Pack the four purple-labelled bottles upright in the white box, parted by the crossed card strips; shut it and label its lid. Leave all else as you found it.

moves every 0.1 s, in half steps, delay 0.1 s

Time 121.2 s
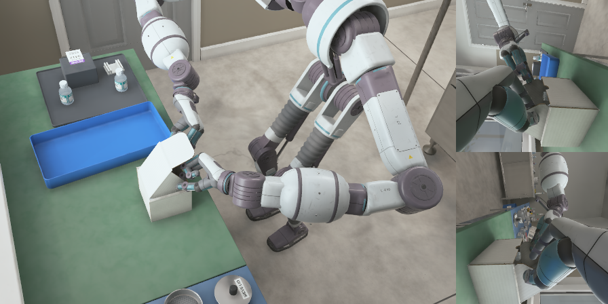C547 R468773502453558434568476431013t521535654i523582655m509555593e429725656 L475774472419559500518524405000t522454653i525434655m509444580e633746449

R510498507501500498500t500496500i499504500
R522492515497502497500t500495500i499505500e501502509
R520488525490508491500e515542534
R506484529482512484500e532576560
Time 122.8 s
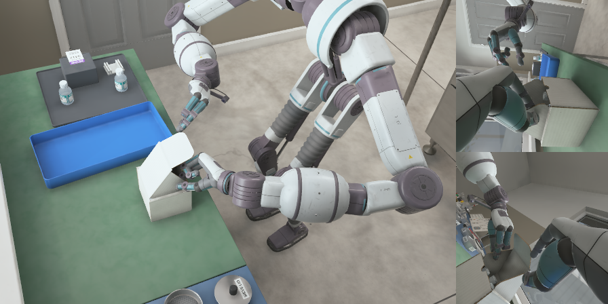C547 R474758514450544425519421441021t521530654i522587655m509555593e462772679 L475774472419559500518524405000t522454653i525434655m509444580e633746449

R518476491474518482500
R517480486475518480500e584574459
R517484480477518480500e582568450
R516488476477518480500e589568444
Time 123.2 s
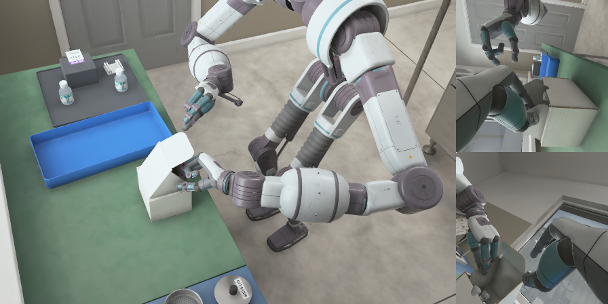C547 R478752512447539424499411455021t521530654i522587655m509555593e478787672 L475774472419559500518524405000t522454653i525434655m509444580e633745449

R517492474475518480500e594564439
R518494470475518480500
R516496467477518480500
R516498467479518481500
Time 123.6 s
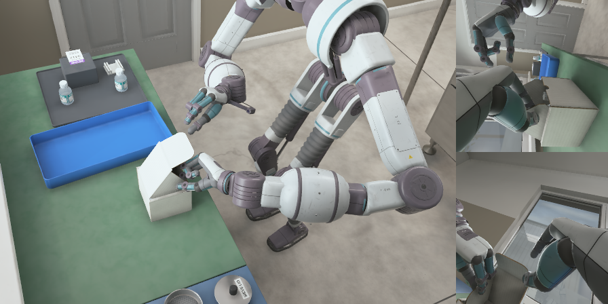C547 R481750507443534425480406473021t521530654i522587655m509555593e498801659 L475774472419559500518524405000t522454653i525434655m509444580e633745449

R511496478483512486500
R505498491
R498500499498502499500
hold
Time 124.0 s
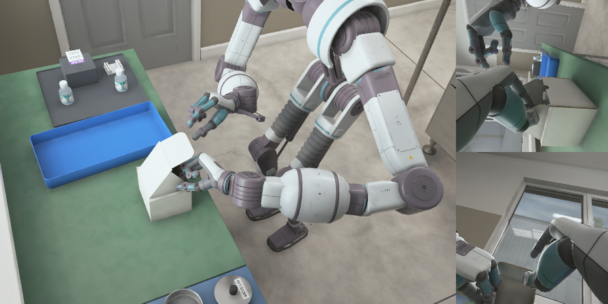C547 R483749502440531426468406486021t521530654i522587655m509555593e511806649 L475774472419559500518524405000t522454653i525434655m509444580e633746449

R500500500 Lt501496499
R500502492501502503500 Lt501493498i501508497
R500506481501506503500e503502478 Lt502491498i502510496
R499506477501508503500 Lt502490497i502510496m500500499
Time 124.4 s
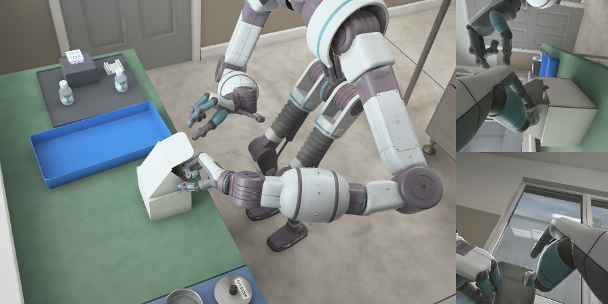C547 R483749501439531427469406487021t521530654i522587655m509555593e512807648 L475774472419559500518524405000t522454653i525434654m509444580e633746449

R497506476503508503500
R495508475503508503500
R491510474501508503500 Lm500500499
R489508474501506503500
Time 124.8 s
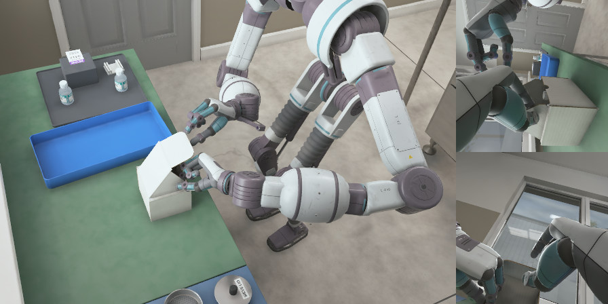C547 R482751496434530431470405487021t521530654i522587655m509555593e514807641 L475774472419559500518524405000t522453653i525434654m509444579e633745449

R489508474501506503500 Lt501492498i501509497
R489508476501506503500 Lt501496499i501504499
R489508476502504501500t500503500i500499500 Lt500501500i501500500m500500501
R493506481502504501500t500507500i500495500 Li500499500
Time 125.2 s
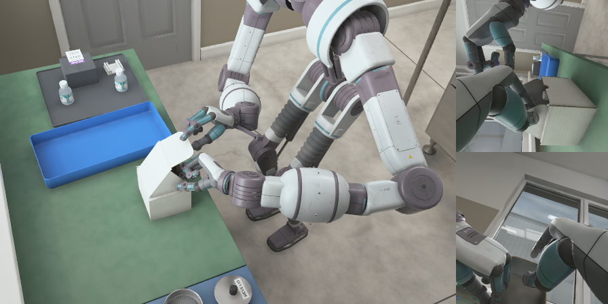C547 R480753491430529435471405488021t521530654i522587655m509555593e515807635 L475774472419559500518524405000t522453653i525434654m509444579e633745449

R497504491499502502500t500507500i501494500 Lt500501500
Rt500506500i501494500 Li499499500
R501502503t500505500i501494500 Lt501502500i500498500
Rt500505500i500495500 Lt500506500i499493500m500501502
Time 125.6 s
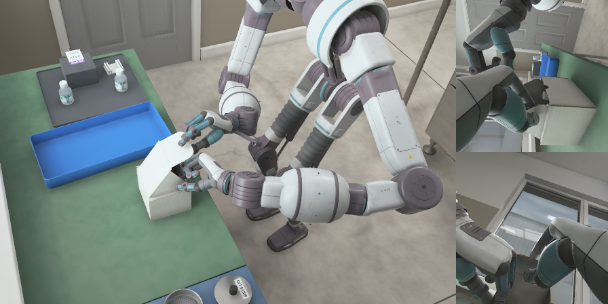C547 R478754488429529436472405488010t521537654i523581655m509555593e515807632 L475774472419559500518524405000t521455653i525432655m509444580e633746449

R502502501499500502500t500505500i500494500 Lt500511500i498489500m500502505
Rt500505500i500499500 L515498507i498489500m500500504
R500504500t500505500 L533494514t500505500m500500508e534472498
R502502501499500502500t500505500 L544492520t500501500e544462499
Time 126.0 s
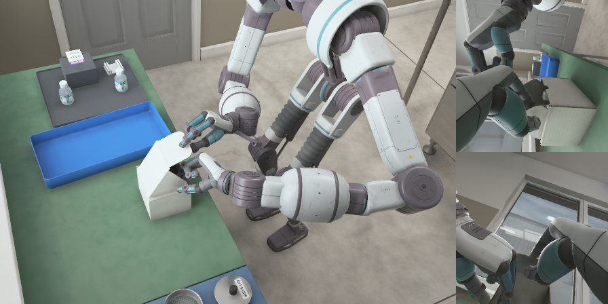C547 R479754488428528436473404488002t521543654i524575655m509555593e515807633 L476774473419559500518524405010t521465653i523422654m509446584e634745449

Rt500505500 L548492521m500500506e546460502
R502500501t500506500 L540494512506496495500t500503500i500496500e538462499
R502504501t500503499i501494499m500499499e493500502 L530496499516490490500t500507500i499493500m500500503e528464496
R500502500499500502500t501507497i502490497m500499497e493498502 L517494484526484485500t500510500i499490500
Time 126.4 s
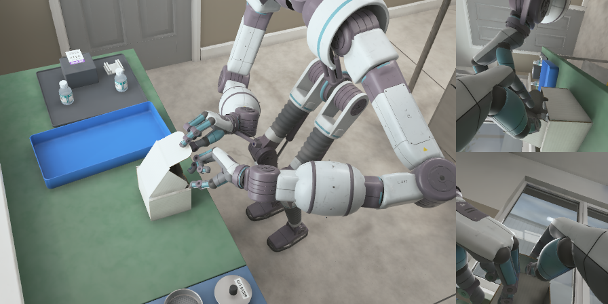C547 R479754489428527436474404488000t522549654i523577655m509555593e515807633 L486772476420560499520525405014t521466653i523418655m509446591e643736449

R500500500t501509496i502486496m500499496e497498503 L512494476533480481500t500511500i498489500
Rt501509497m500500496 L509498471536476478500t500510500i499490500
Rm500500496 L508494469534476477500
Rm500500496 L507494471534476477500
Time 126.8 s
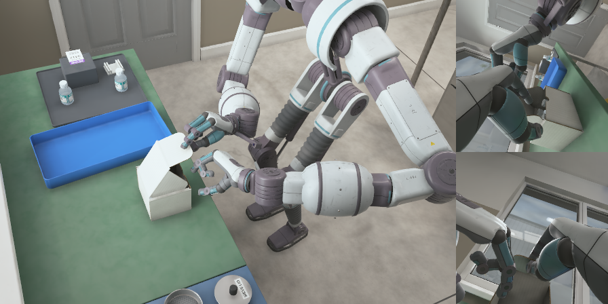C547 R479755489428527436475404489000t522552652i524571654m509554589e514807634 L489772472429571503538542418032t521479653i521405655m509446593e646729447

Rm500500496 L504496472536476478500
Rm500500496 L504498474536476478500
L499498475534474477500e496460486
Rm500500496 L496498478534474477500e490464486
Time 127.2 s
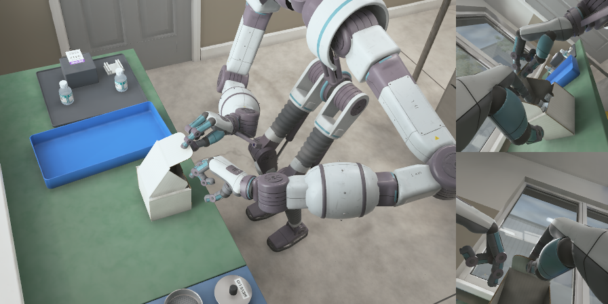C547 R479755489428527436475404489000t522553652i524571654m509554584e514807633 L491771466442580512560553440037t521482653i521402655m509446593e647721445

L491498481536476478500e489474488
L488500484536476478500
R500502500m500502498 L486500485534476477500
L480500490534476477500
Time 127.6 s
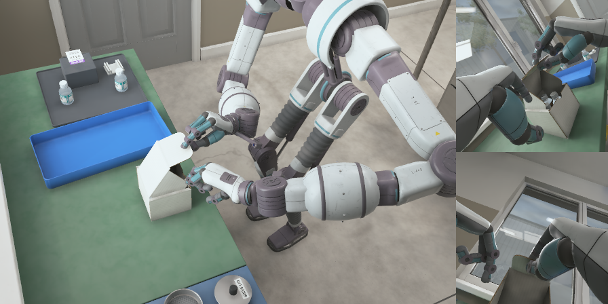C547 R479755489428527436475404489000t522553652i524571654m509554580e514807633 L490771462453585525578553467037t521482653i521402655m509446593e644715442

L478500491536474478500
L475502494536474478500
L472502496534476477500
L469502499534476477500
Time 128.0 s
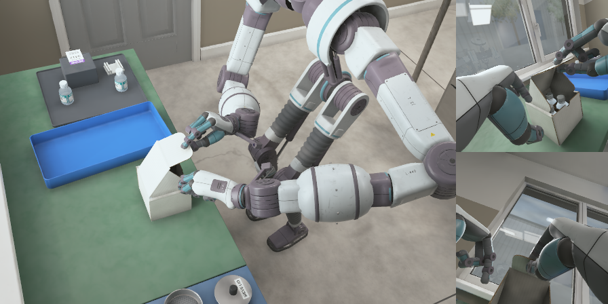C547 R479755489428527436475404489000t522553652i524571654m509556578e514807633 L486771461462584540590543496037t521482653i521402655m509446593e640715440

L470502497536474478500
L469504499536474478500
L469504499536474478500
L470504497535474475500
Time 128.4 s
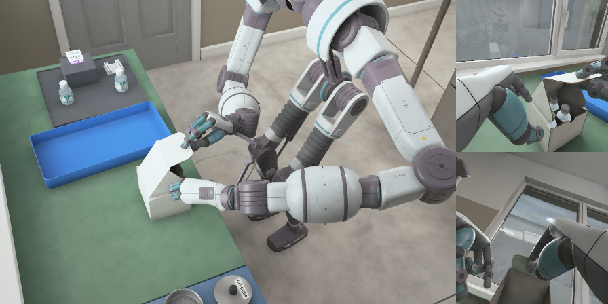C547 R479755489428527436475404489000t522553652i524571654m509556578e514807633 L479772461468577555595524522037t521482653i521402655m509446593e633718439

L470504497534476477500
L479502500524482484500
L492502500511492493500
hold
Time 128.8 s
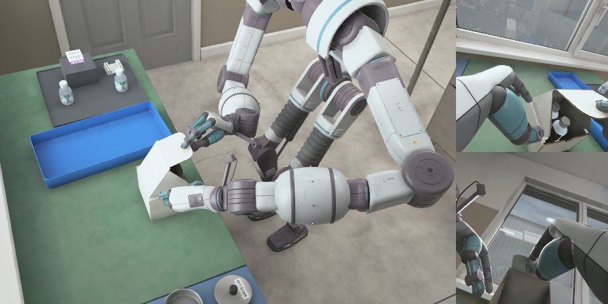C547 R479755489428527436475404489000t522553652i524571654m509556578e514807633 L473772462469567567591501541037t521482653i521402655m509446593e628720437

hold
L494510506501500498500
L484520512502500494500
L481522513502500494500
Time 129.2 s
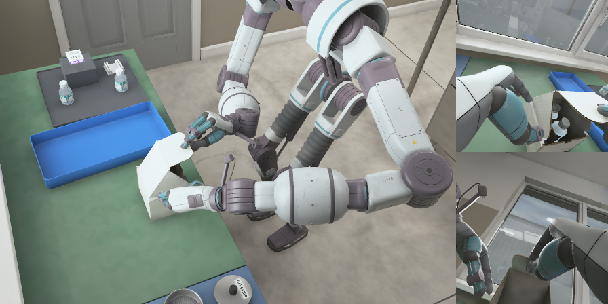C547 R479755489428527436475404489000t522553652i524571654m509556578e514807634 L473773462470567568591499542037t521482653i521402655m509446593e627721437

L484520510502500494500
L491516508e484504497
L497510503
L499510502
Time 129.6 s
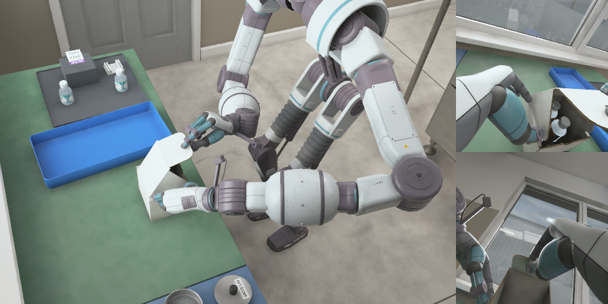C547 R479755489428527436475404489000t522553652i524571654m509556578e514807633 L469777464472567569591495541037t521482653i521402655m509446593e622724437

L499510502500500500500
L497510501
L499512504t500501501
Li499498500
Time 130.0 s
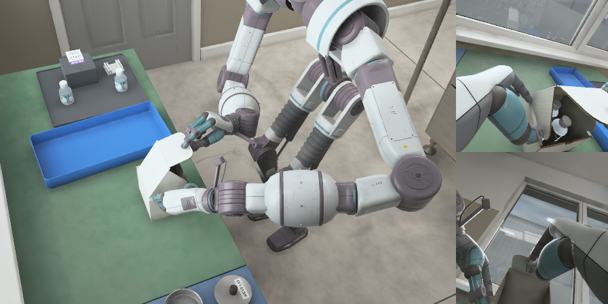C547 R479755489428527436475404489000t522553652i524571654m509556578e514807633 L469779464472567569591495542037t521482653i522403654m509446593e622725437

hold
Lt501500500
L499510504
R500502500t501510496i502489497 Li498497500
R510514503501500496500t501512495i502487496
R519528506503500490500t501513495
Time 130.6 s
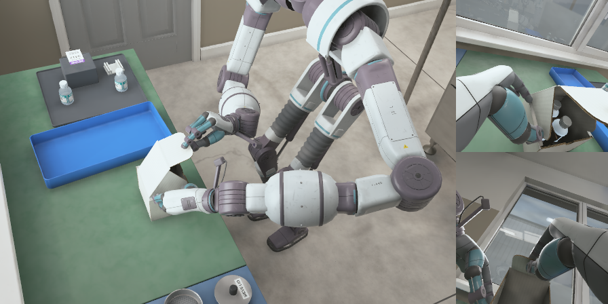C547 R479755489428527436475404489000t522553652i524571654m509556578e514807634 L469779464471567569591496542037t521483654i522403654m509446593e622725437

R523534507505500489500i502486495 Li498496501
R521536507505500491500 Li498495501
R519540506 Lt501500499
R515542505e507502517 Li498495500
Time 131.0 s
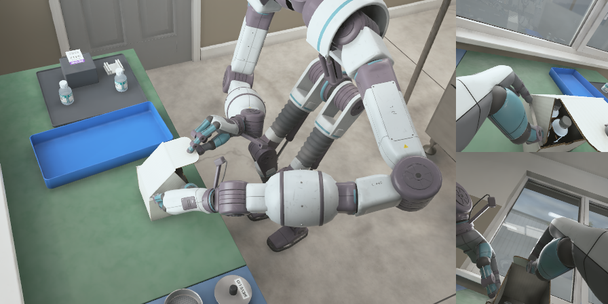C547 R484762491430533437468406486000t521552652i524571654m509556578e520809636 L469779464471567568591496542038t521483654i522403655m509446593e622725437

R514544502499500502500e501500517
R512546502e502500515 Lt501500500i498495500
R508548502 Lt501499500
R504548501 Li498495500
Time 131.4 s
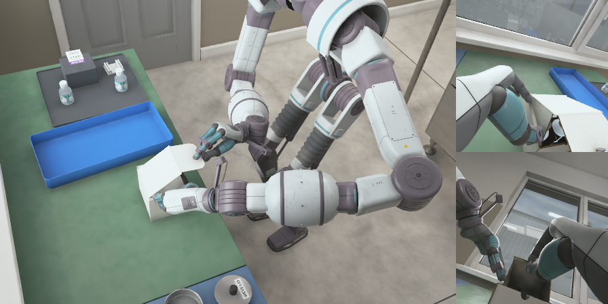C547 R488770492430531436469406487000t521551653i524571654m509556578e521809640 L469779465471567568591497542038t521483653i521403655m509446593e622725437

R503548499
R501546498 Li498495499
R497532497 Lt499500500
Lt499500501
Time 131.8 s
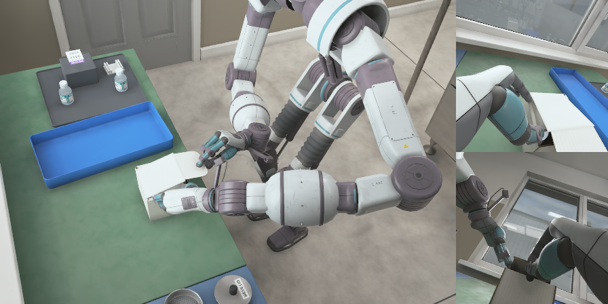C547 R490779493430531436470406487000t521551653i524570654m509556578e522809643 L469779465471567568591497542038t522482653i521401655m509446593e622725437

Li498498500
Rt503516494i502488496
R495500496 Lt501499500i500500501
R491476495504500495500 Lt501494499i501506500m500500498
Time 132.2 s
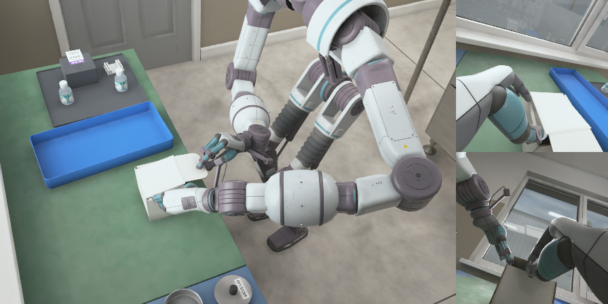C547 R490781493430531436469406487000t521551653i524570654m509556578e522809643 L469779465471567568591497542039t521482653i521400654m509446593e622725437

R485452493504502493500e506500481 Lt501490499i501510500m500501496
R484438491504502493500e504500474 Lt501490499i501512499
R484436491504500493500e504500472 Lt500497500i500509500m500500496
R482438490505498491500e506500468 Lt500509500i499497500m500499503
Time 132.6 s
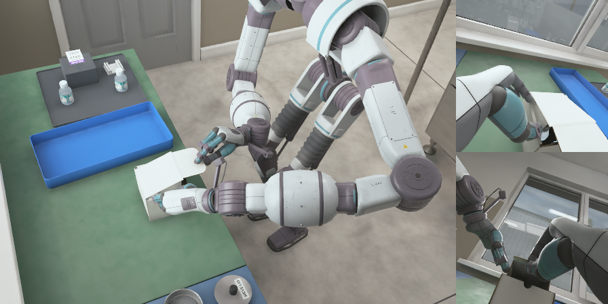C547 R488772492430535438466407486000t522551653i524570654m509556578e523809640 L469779464471567568591496542028t522475653i523405655m509447590e622725437

R476440490504500489500e501500463 Lt499510500i498494500
R473444487504500489500e494498458
R467446486505500489500e489494455 Li498494500
R463448484505500489500e483492453 Lt500500501i498494500
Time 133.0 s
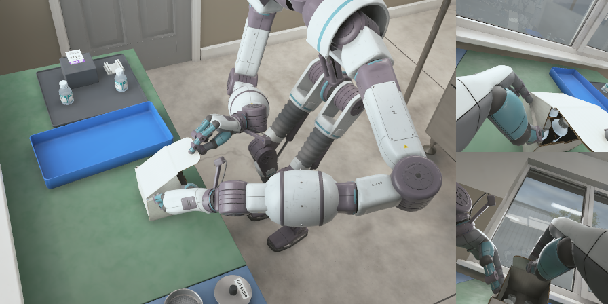C547 R484759490433542438459410483000t522552652i524571654m509556578e523809632 L469779465471567569591496542037t521483653i522405654m509446592e622725437

R461452484503500490500e477490453 Li498494500
R461460484502500494500 Lt501498500i498493500
R467468486
R485492493494500513500 Li497492501
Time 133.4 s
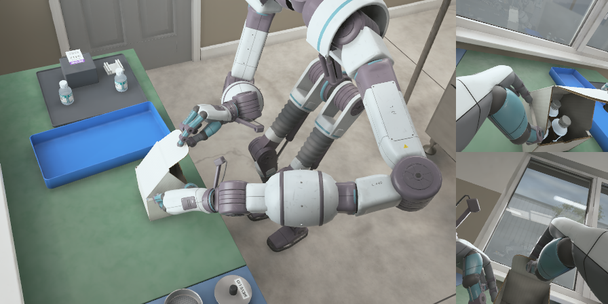C547 R476749487436548440453414481000t522553652i524571654m509556578e519807622 L469779465471567569591496542038t521483654i522404654m509446592e622725437

R504516501489500528500 Lt500499500
R511530504486500533500t502513495i502486495e487504550
R510532503486500533500 Li498491500
R506538500489500528500
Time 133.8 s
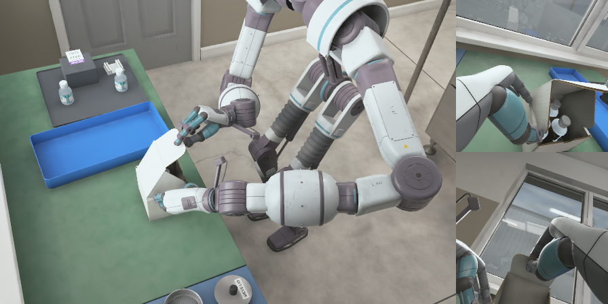C547 R475750486430533437467406487000t522553652i524571654m509556578e516807627 L469779465471567569591496542037t521482653i521403655m509446592e622725437

R504542499492500519500
R503542499497498510500 Li498491500
R499540497499500504500 Lt500501500
R497540497
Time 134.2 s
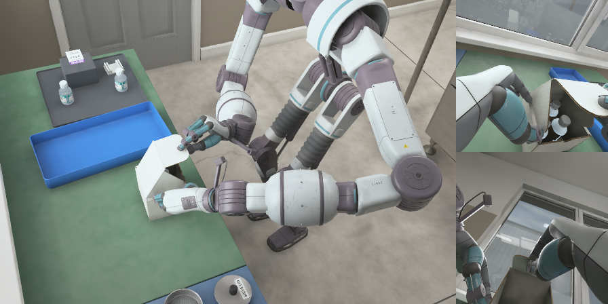C547 R477757487426518435482402492000t522553652i524571654m509556578e513807634 L469779465471567569591496542036t522481653i522402655m509446592e622725437

R495542496t502510497i502489497 Lt500502500
R491538495t501504499i501496499 Lt499502500
R491532495t500501499i500501500
R492522493 Lt499502500i497492499
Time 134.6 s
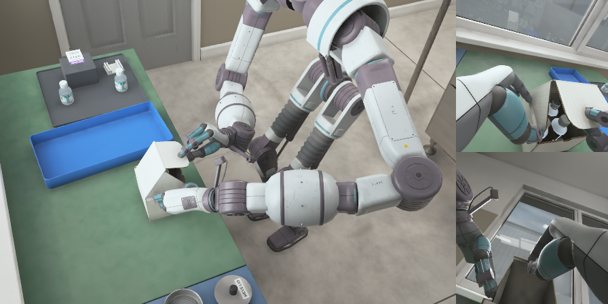C547 R476764487426517436483402493000t521550653i524571655m509556578e512807635 L469778465471567569591496542037t522481653i521402655m509446592e622725437

R492514493t501502499i499500500 Lt499503500
R493508496500500500500t501502499i500500499
R493506496t501500499i500502499 Li498493500
R493506496t501492499i499506499m500498503
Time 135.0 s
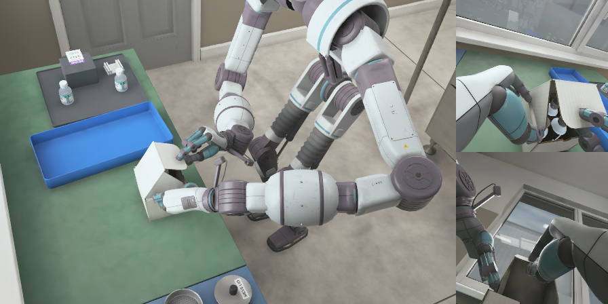C547 R476766487425517435484402493000t521549653i524574655m509556578e511807636 L469778465471567569591496541038t522482653i521401654m509446592e622725437

Rt501485500i499511500m500499505 Lt499502501i498494500
R497506497503500497500t500485501i498513501m500499510
R499508497504500495500t500491501i499510500m500499509
R498510499503500490500i499506500m499500507 Li498495500
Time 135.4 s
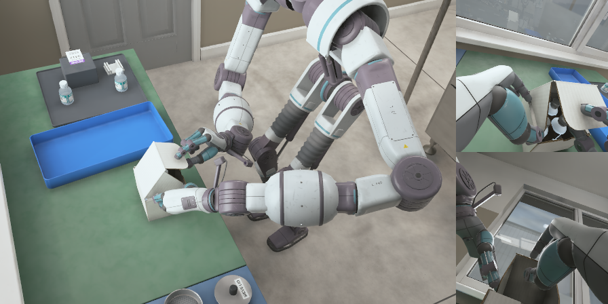C547 R475767486426518435483402493014t522536653i523586654m509555584e511807635 L469779465471567569591496541040t521484654i521400654m509446592e622725437

R500510500504500489500t500499500i500502500m499500504
R500512500506500487500i500499500 Lt500499499i498496500
R498514499507500483500i500497500m500500502
R497514497512500476500i500495500e529506494
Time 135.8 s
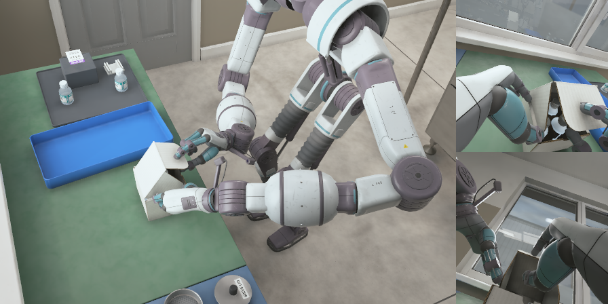C547 R476769486427525436476404490020t522533653i522593654m508554592e515808636 L469779465471567569591496541040t521484654i521400654m509446592e622725437

R495514496514500469500i500494500e535506488 Lt501499500
R487510494515500465500i500494500e534506479 Li498497500
R483508493514500467500i500495500
R489506495508500480500i500496500
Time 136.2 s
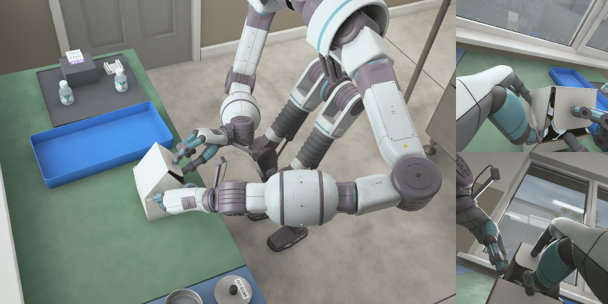C547 R475773486435545439456412482018t522533653i522588655m508554593e522809633 L469779465471567569591497542039t521483653i521400654m509446592e622725437

Ri500497500 Li498498500
hold
Li498498501
hold
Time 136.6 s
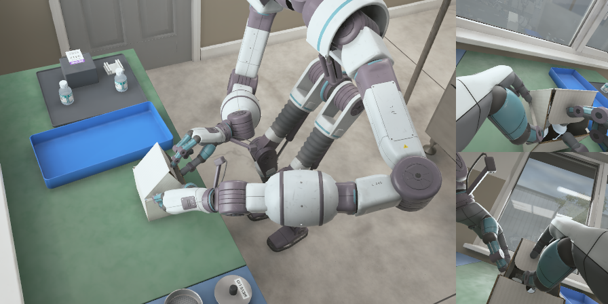C547 R474773486439553441449417479016t522533653i523585655m508554593e524809631 L469779465471567569591497542039t521482653i521401654m509446592e622725437

R498500499501498498500t499497500i499503500
R505486510500494485500t500493500i499508500 Li498498500
R514468523499488475500t500491500i498514500
R516460528499484468500t500491500i498516499 Li498498499
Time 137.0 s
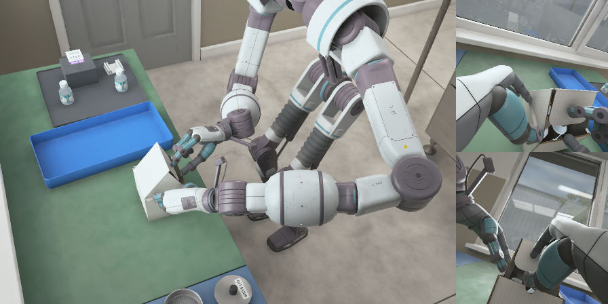C547 R475772487443555440446419478021t521530653i522587655m508554593e524809631 L469779465471567569591497542038t521483653i521402655m509446592e622725437

R513460527500484466500i499513499e477496506
R511462524498486466500i500506500e473494500
R509464524499486464500i500497500e450490499
R502462521499486464500i500494500e412480500
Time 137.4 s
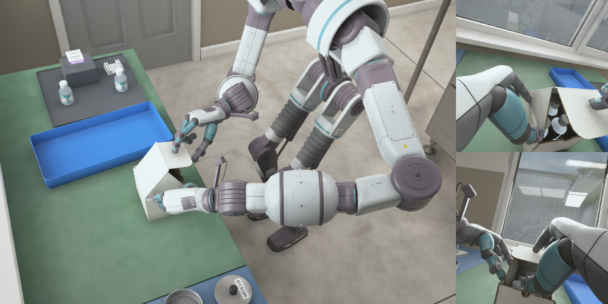C547 R479764492464566434430434472038t521521653i521604654m508554593e520808633 L469779465471567569591497542038t521483653i521401655m509446592e622725437

R490460520498488466500i500494500e384468504
R469460518496490465500e372456507
R456456514497490463500i500498500e393458502
R450456512497490463500e428468495 Li498499500
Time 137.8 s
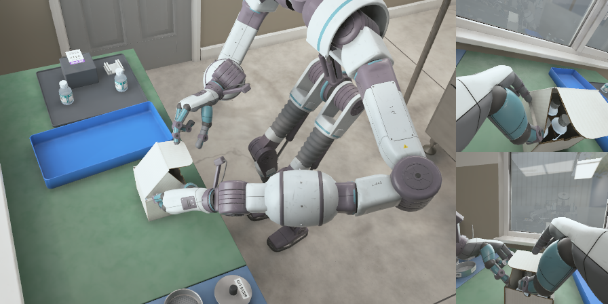C547 R478755497489570430418453467035t521520653i521597654m508554593e498802634 L469779465471567569591497542038t521482653i521401654m509446592e622725437

R451460508496492465500e451476489
R456474499502494465500e460478475
R457488489509498465500e442466470
R457500483515500465500e430454474
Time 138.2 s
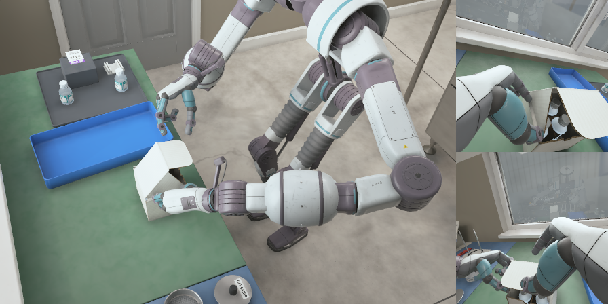C547 R469747499512569428411476462035t521520653i521596654m508554593e486796631 L469779465471567568591497542038t521482653i521401655m509446592e622725437

R459504483514500467500e446462471 Li499500500
R476502490508500480500
hold
R500498500502500501500 Li498499500
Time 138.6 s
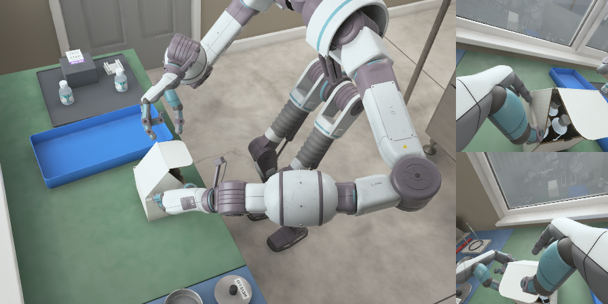C547 R462748496528570434408500461035t521520653i521596654m508554593e475789625 L469779465471567569591497542038t521483653i522402655m509446592e622725437

hold
hold
hold
hold
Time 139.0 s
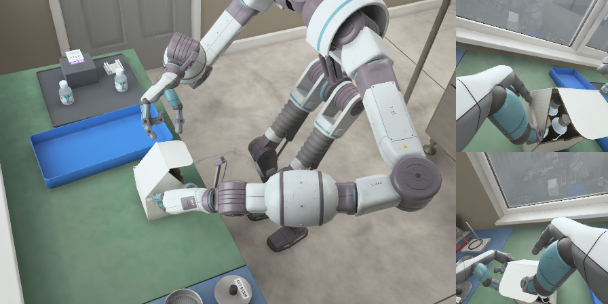C547 R462747496528571435408500461035t521521653i521596654m508554593e475789625 L469779465471567569591497542038t521483653i522402655m509446592e622725437

R499504497
R497504497
Li498500500
hold
hold
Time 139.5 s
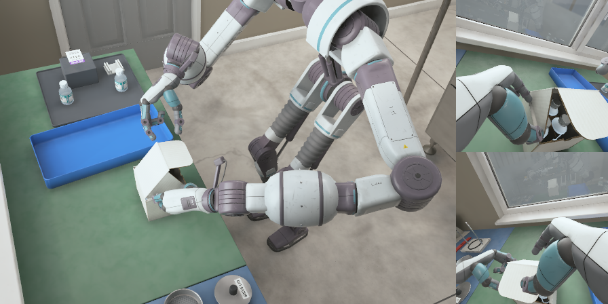C547 R462748496528571435408500461035t521521653i521596654m508554593e475789625 L469779465471567569591497542038t521483653i522402655m509446592e622725437

R502518501
R503536503 Li498500500
R505544504
R505540504499500502500
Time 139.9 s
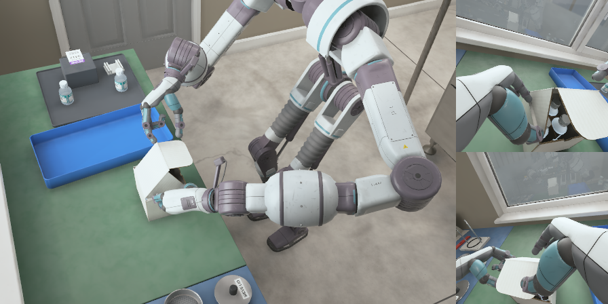C547 R463752496528571435408500461035t521520653i521596654m508554593e477790627 L469779465471567569591497542038t521483653i521402655m509446592e622725437

R504528501495500511500
R502518501489502522500
R502512501487502529500
R502510501486500531500e519512546
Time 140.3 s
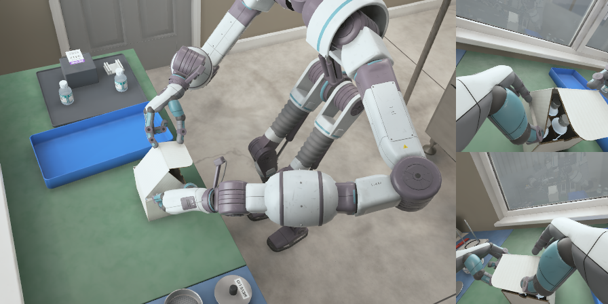C547 R463758497519570431408488462035t521520653i521596654m508554593e482794634 L469779465471567569591497542038t521483653i521402655m509446592e622725437

R500510500486500533500e519510546
R498510499486500531500
R495516496492500519500
R487520494
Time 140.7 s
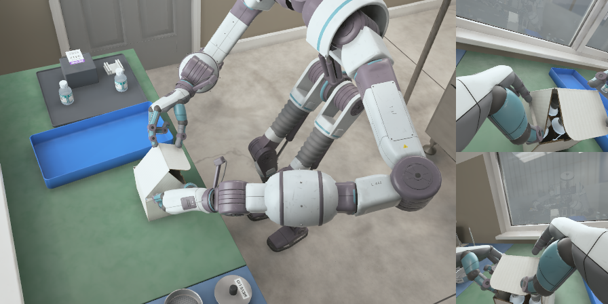C547 R463759497504566425414464463035t521520653i521596654m508554593e486797643 L469779465471567568591497542038t521483653i521402655m509446592e622725437

R480526492503500490500t500500501
R474530488507500479500
R473528487511500472500
R478526489513500471500
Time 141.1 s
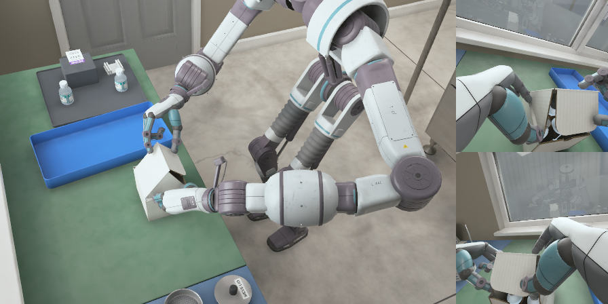C547 R459765495510568427411473463035t522520654i521596654m508554593e486796643 L469779465471567568591497542038t521482653i521402655m509446592e622725437

R485524493511500478500e481490486
R493524496506500487500t499501499e490496497
R499514497
R498506499
